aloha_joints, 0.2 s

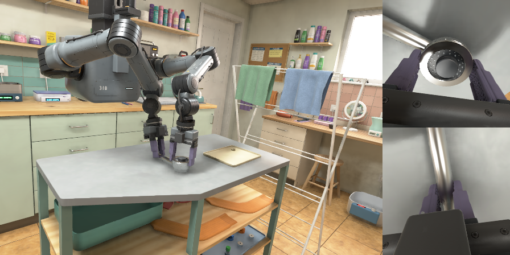R joints 111 -12 -118 117 -66 -11 -139, 343 46 20, 34 -3 -94, -8 -100 0, 24. L joints 107 10 -118 93 -64 15 96, 486 34 45, 0 0 -100, 97 23 0, 74. Torso joints 605. Base. Camera 1055 -629 380, -62 75 -23, 76 65 10
[1.861, 0.170, -2.062, 1.618, -1.114, 0.264, 1.675, 0.79, 1.931, -0.209, -2.052, 2.037, -1.149, -0.187, -2.433, 0.25, 0.605, 0.000, 0.000, 0.000]

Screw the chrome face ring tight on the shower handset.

[1.907, 0.148, -2.127, 1.630, -1.044, 0.304, 1.241, 0.69, 1.932, -0.206, -2.051, 2.039, -1.148, -0.186, -2.434, 0.00, 0.605, 0.000, 0.000, 0.000]
